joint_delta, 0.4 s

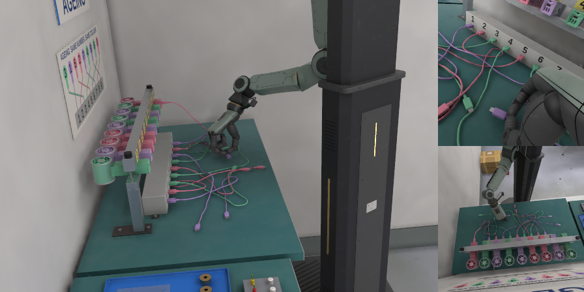R joints -26 -12 90 38 -68 -56, 278 249 19, -27 3 -96, 26 97 -4, 0, tips 22 46 128, 25 65 131, 8 53 80, -13 50 71. Torso joints 841. Base. Camera -1086 1090 713, 80 -47 -38, -53 -84 -7

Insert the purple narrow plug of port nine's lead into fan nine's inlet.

R498495518495501525500t501504498i500497499m500501499r500501499 B500500500
